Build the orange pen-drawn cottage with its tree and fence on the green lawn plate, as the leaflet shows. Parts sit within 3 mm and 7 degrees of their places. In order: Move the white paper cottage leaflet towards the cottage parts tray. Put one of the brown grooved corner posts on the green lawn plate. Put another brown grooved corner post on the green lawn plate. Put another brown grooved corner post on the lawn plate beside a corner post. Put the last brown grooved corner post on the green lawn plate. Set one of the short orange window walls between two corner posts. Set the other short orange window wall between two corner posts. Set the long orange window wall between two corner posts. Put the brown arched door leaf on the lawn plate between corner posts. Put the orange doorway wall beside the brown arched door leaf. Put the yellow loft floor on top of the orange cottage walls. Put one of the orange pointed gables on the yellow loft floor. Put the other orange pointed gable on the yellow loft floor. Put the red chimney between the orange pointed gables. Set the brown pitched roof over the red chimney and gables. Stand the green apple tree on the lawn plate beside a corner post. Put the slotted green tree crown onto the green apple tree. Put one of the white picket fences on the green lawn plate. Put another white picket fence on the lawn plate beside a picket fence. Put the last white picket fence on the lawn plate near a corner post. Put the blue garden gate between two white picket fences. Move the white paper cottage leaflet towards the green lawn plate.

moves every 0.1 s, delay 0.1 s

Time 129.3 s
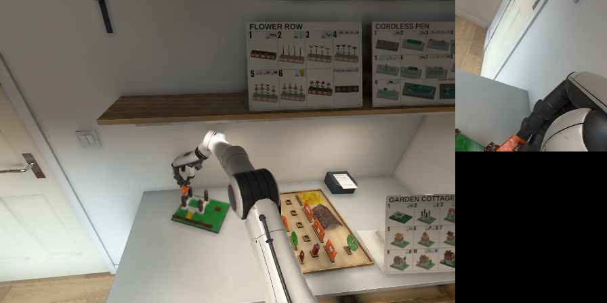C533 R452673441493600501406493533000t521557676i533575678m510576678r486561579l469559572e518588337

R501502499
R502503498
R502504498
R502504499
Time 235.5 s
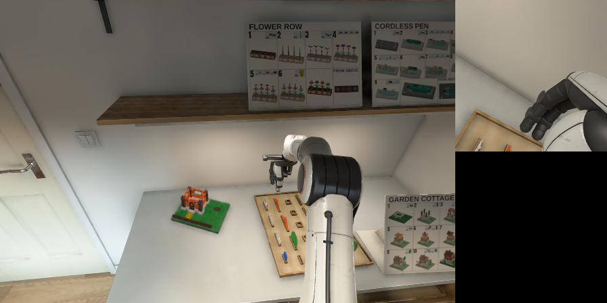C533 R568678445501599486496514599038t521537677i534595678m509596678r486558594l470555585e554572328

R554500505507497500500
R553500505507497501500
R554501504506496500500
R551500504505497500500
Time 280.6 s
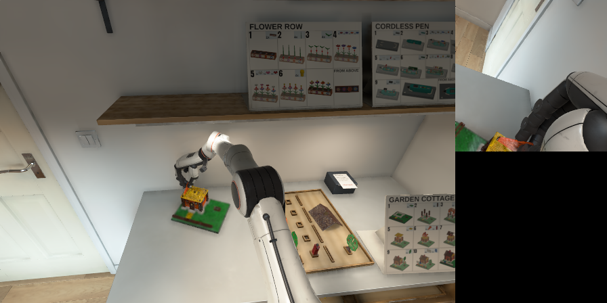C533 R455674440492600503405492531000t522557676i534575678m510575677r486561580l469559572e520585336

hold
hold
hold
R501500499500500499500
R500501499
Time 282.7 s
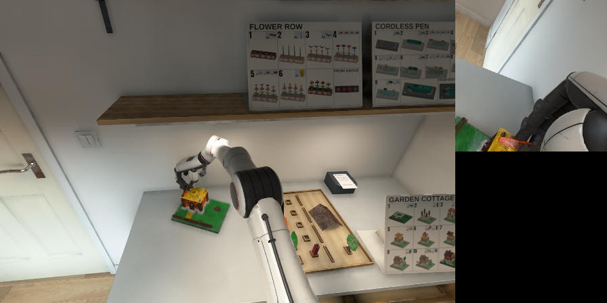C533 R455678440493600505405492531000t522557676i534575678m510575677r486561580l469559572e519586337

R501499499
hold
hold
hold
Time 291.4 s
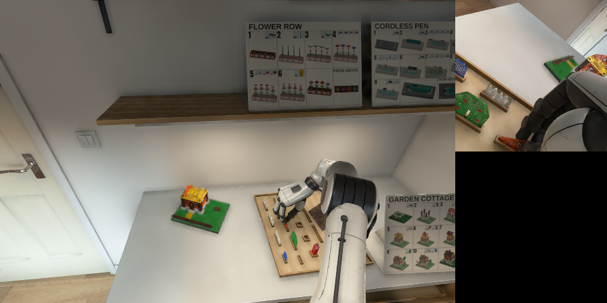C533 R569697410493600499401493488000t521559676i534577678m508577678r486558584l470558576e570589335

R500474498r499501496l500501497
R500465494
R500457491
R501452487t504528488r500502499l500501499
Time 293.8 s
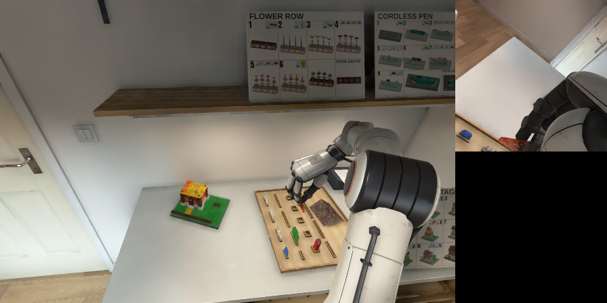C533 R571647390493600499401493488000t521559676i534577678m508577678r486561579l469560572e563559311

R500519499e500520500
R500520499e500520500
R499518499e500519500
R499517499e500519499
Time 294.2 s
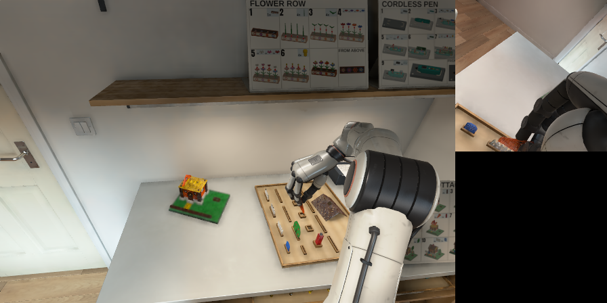C533 R571647390493600499401493488000t521559676i534577678m508577678r486561579l469560572e563559311

R500518499e500520500
R500519499e500520500
R500516499e500519499
R500510499e499517498
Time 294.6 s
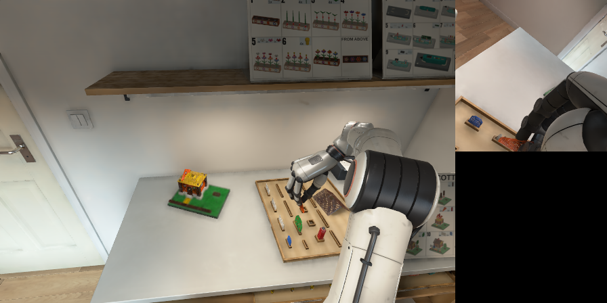C533 R571647390493600499401493488000t521559676i534577678m508577678r486561579l469560572e563559311

hold
R499500498
hold
hold
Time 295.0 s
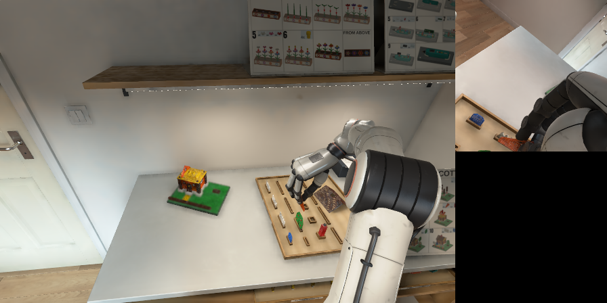C533 R571645390493600499401493488000t521559676i534577678m508577678r486561579l469560572e563559310

hold
R496499501
R491498503500501500500
R482498507500502500500
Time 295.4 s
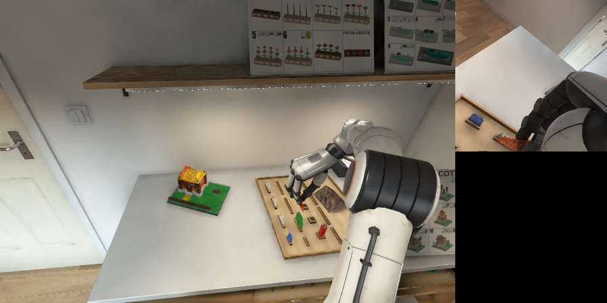C533 R570645391493600499401493488000t521559676i534577678m508577678r486561579l469560572e563559310

R474497510500502500500t502527489m500485492
R465495514501503500500
R457494518501505500500
R453494519501506500500
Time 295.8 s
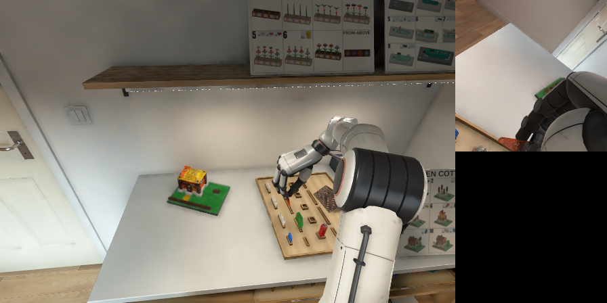C533 R557644397493600499401493492000t521559676i534577677m509577678r486561579l469560572e559558311

R451494520501506501500
R451493520502506501500
R450493521502507501500
R452493520502508501500
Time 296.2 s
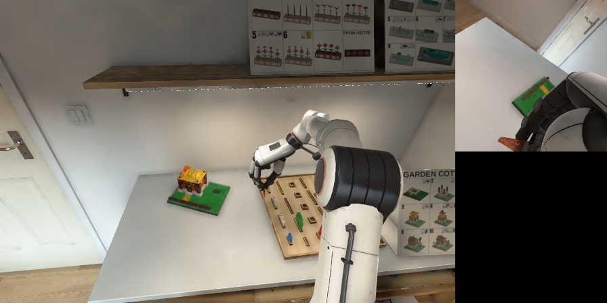C533 R533642407494600499400494503000t521559676i534577677m509577678r486561579l469560572e550557313

R452494520502508501500
R450494521502508501500
R450494521503507501500
R452494520503507502500
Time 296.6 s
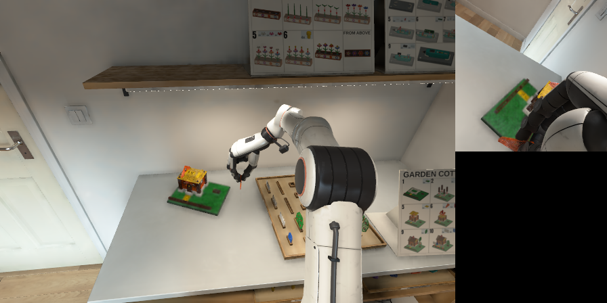C533 R514640415494600499401494513000t521559676i534577677m509577678r486561579l469560572e545558315

R452493520502507502500
R451494521502507501500
R451493521502507501500
R452494520502506501500
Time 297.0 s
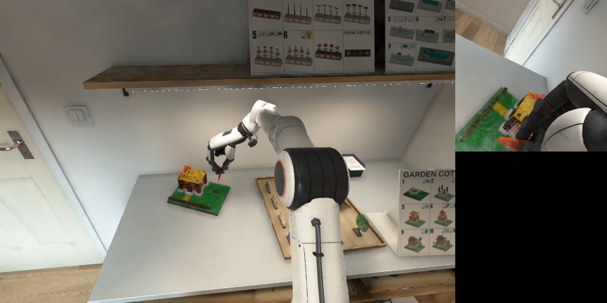C533 R493638425493600500403493523000t521559676i534577677m509577678r486561579l469560572e537561319

R455494519503505501500
R463495516503504501500
R472495512502503501500
R481496508502502502500
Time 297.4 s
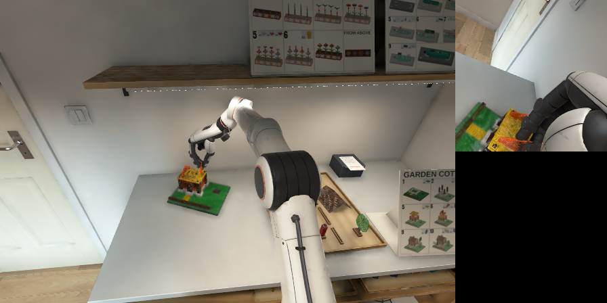C533 R473636433493600501405493530000t521559676i534577677m509577678r486561579l469560572e529568325

R489497505
R496498502501501501500
hold
hold
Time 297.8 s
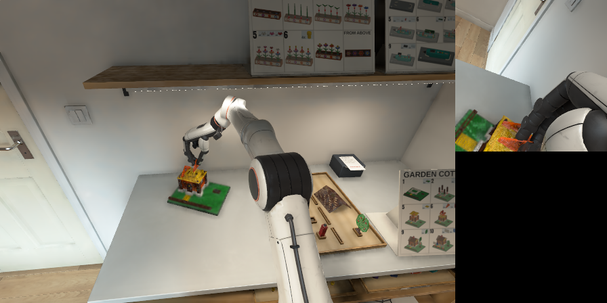C533 R470635435492600502405492531000t521559676i534577677m509577678r486561579l469560572e527569326

hold
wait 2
R502499500
hold
R502499499
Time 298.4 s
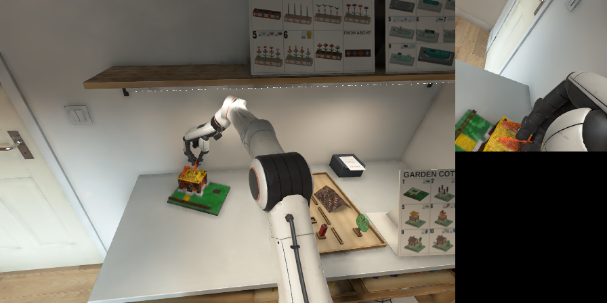C533 R470635435492600503405492531000t521559676i534577677m509577678r486561579l469560572e528569326

hold
hold
R501503498
R502508498501500501500
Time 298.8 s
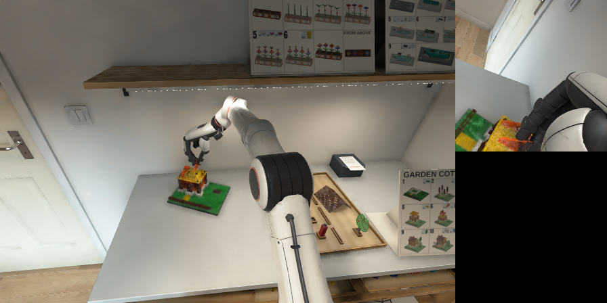C533 R470636435492600503405492531000t521559676i534577677m509577678r486561579l469560572e528569326

R502514498
R502518498500501502500
R502517498
R502510499
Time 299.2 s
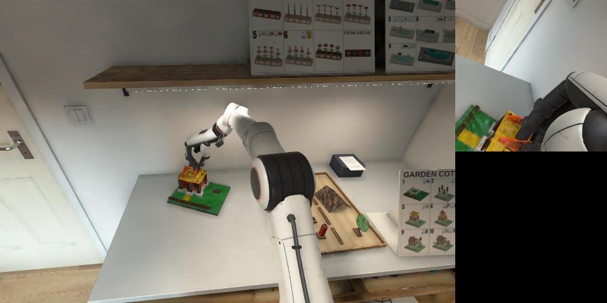C533 R471643434490599503406490532000t521559676i534577677m509577678r486561579l469560572e528568325

R500503499
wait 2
R501499499
hold
R501500499
R500500500
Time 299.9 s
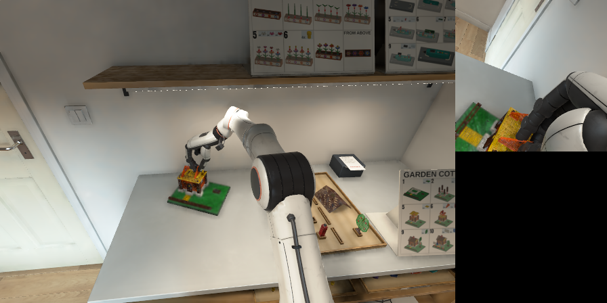C533 R471644434490599503406489532000t521559676i534577677m509577678r486561579l469560572e528568326

R500501501
R500501500500499500500
R500501500
R500500500
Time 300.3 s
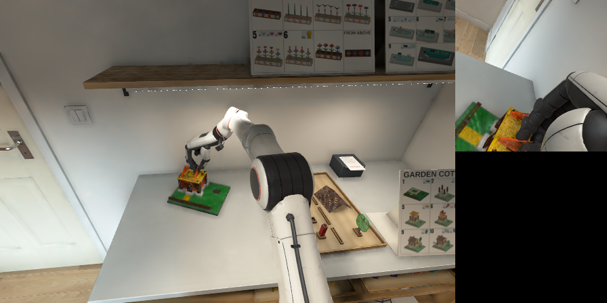C533 R470645435490599503406490531000t521559676i534577677m509577678r486561579l469560572e528569326

R500500500
R500500500
R500500500
R500501500
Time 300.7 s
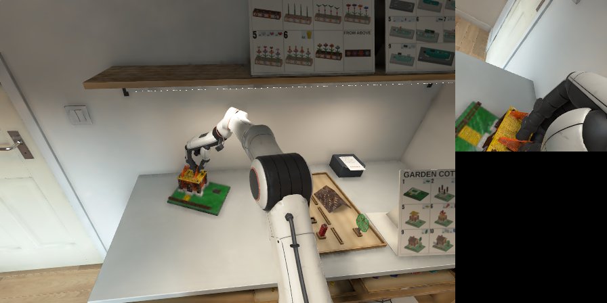C533 R470646435490599503406490531000t521559676i534577677m509577678r486561579l469560572e528570327

R500502499
R501503498
R501499499
hold
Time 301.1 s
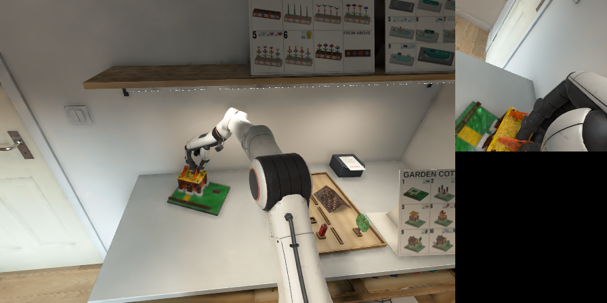C533 R470646435490599503406489531000t521559676i534576677m509577678r486561579l469560572e528570327

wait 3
Rt503527489
hold
hold
R501500499
hold
hold
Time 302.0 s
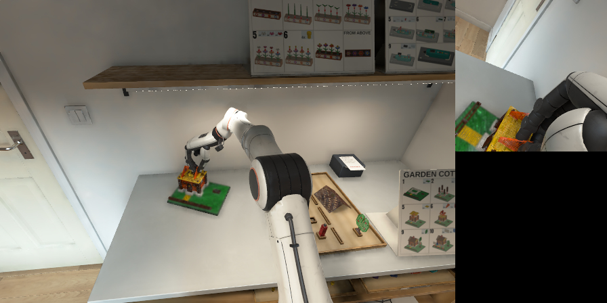C533 R470646435490599503406490531000t521559676i534576677m509577678r486561579l469560572e528570327

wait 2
R501499499
hold
R501498498
R500497499
R499497499
R499499499
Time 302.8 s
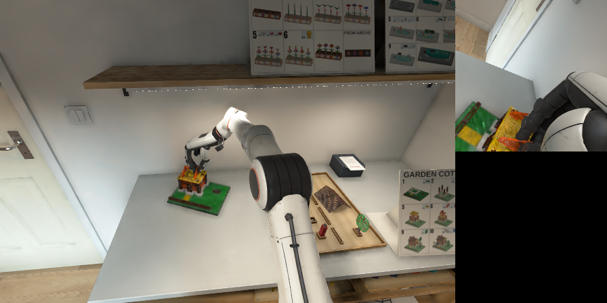C533 R470646435490599503406490531000t521559676i534576677m509577678r486561579l469560572e528570327

R500500499
R501500499
R501500499
R501500499
R501501499
hold
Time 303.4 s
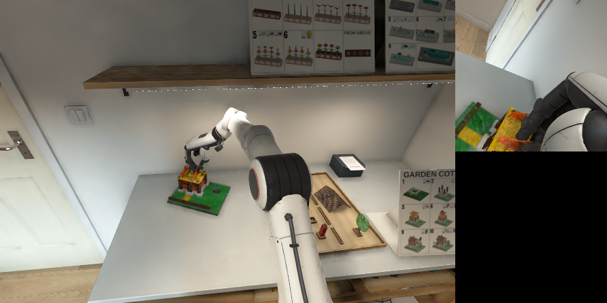C533 R469646435490599503406489531000t521559676i534576677m509577678r486561579l469560572e528570327

R502501500
R502499501
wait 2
R502498499
R502497499
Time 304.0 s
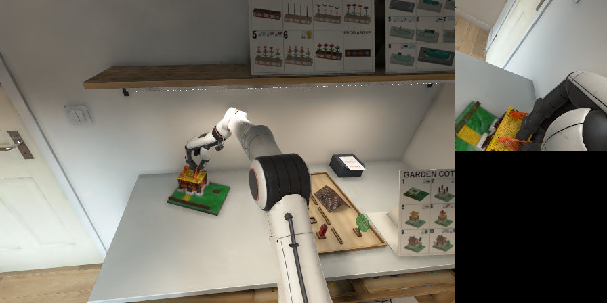C533 R470646436490599503406490531000t521559676i534576677m509577678r486561579l469560572e528570327

R501498499
R501500499
hold
R501500499
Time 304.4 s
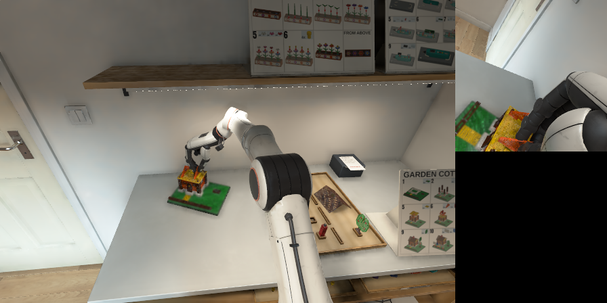C533 R470646436490599503406490531000t521559676i534576677m509577678r486561579l469560572e528570327

R500500499
R500501499
R501501499
hold
